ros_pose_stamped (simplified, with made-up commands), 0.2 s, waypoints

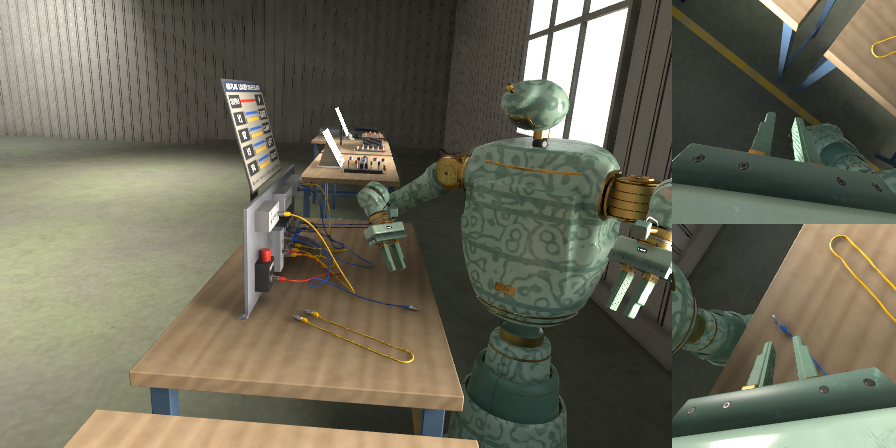R 331 -234 969, 11 57 -81, 98 -17 1, 25. L 386 332 1070, 38 -15 -91, -38 -93 0, 25. Base. Camera 1324 545 1429, -67 -69 -27, -72 69 4
right_pose: {position: {x: 0.3311, y: -0.2339, z: 0.9687}, orientation: {x: -0.728, y: -0.613, z: -0.239, w: 0.193}}
right_gripper: {position: 0.0253}
left_pose: {position: {x: 0.3858, y: 0.3320, z: 1.0695}, orientation: {x: 0.960, y: -0.187, z: 0.204, w: 0.038}}
left_gripper: {position: 0.0247}
base: {forward: 0.0000, left: 0.0000, turn_left: 0.000}

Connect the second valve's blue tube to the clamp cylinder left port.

right_pose: {position: {x: 0.3333, y: -0.2099, z: 0.9613}, orientation: {x: -0.676, y: -0.668, z: -0.227, w: 0.213}}
left_pose: {position: {x: 0.3858, y: 0.3320, z: 1.0693}, orientation: {x: 0.960, y: -0.188, z: 0.204, w: 0.038}}
base: {forward: 0.0001, left: -0.0001, turn_left: 0.000}
